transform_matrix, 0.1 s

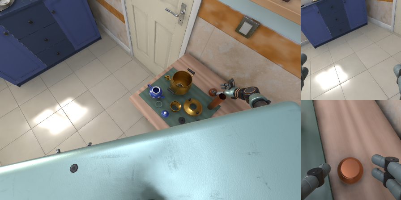R 432 -560 74, 63 12 -77, 24 -97 4, 62, tips 0 -40 146, 12 39 147, -12 40 147. L 250 373 104, 88 21 -42, 8 -95 -30, 126, tips 0 75 145, 12 -74 147, -12 -74 147. Base. Camera 109 -14 867, 40 -9 -91, -22 -98 0
right matrix: 0.740 0.238 0.629 0.432 0.207 -0.970 0.125 -0.560 0.640 0.038 -0.767 0.074; gripper: 0.062; thumb: 0.000 -0.040 0.146; index: 0.012 0.039 0.147; middle: -0.012 0.040 0.147
left matrix: 0.458 0.084 0.885 0.250 -0.229 -0.951 0.209 0.373 0.859 -0.299 -0.416 0.104; gripper: 0.126; thumb: 0.000 0.075 0.145; index: 0.012 -0.074 0.147; middle: -0.012 -0.074 0.147
base: 0.000 0.000 0.000

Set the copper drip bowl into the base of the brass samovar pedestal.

right matrix: 0.740 0.240 0.628 0.435 0.208 -0.970 0.125 -0.559 0.639 0.038 -0.768 0.067; gripper: 0.063; thumb: 0.000 -0.039 0.146; index: 0.012 0.040 0.147
left matrix: 0.458 0.084 0.885 0.250 -0.229 -0.951 0.209 0.373 0.859 -0.299 -0.417 0.104
